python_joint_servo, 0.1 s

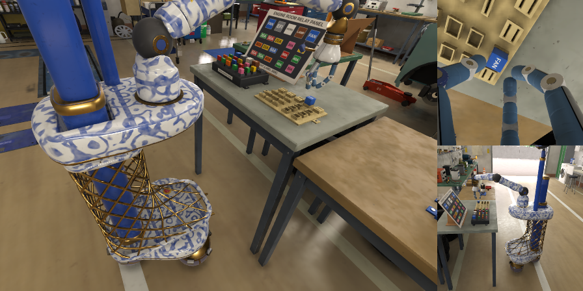R joints -6 61 -55 62 47 79 -43, 620 -190 944, -1 0 -100, 100 2 -1, 25, tips 0 -41 146, 9 5 147, -9 5 147. Torso joints 532. Base. Camera -129 -655 1254, 44 64 -63, 85 -52 7
arm.servo_j([-0.109, 1.058, -0.964, 1.084, 0.816, 1.371, -0.743])
arm.gripper.move(0.025)
arm.move_thumb(0.000, -0.041, 0.146)
arm.move_index(0.009, 0.005, 0.147)
arm.move_middle(-0.009, 0.005, 0.147)
torso.move(0.532)
base.move(0.000, 0.000, 0.000)

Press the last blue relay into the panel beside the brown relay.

arm.servo_j([-0.082, 1.099, -0.951, 1.087, 0.840, 1.327, -0.771])
torso.move(0.534)
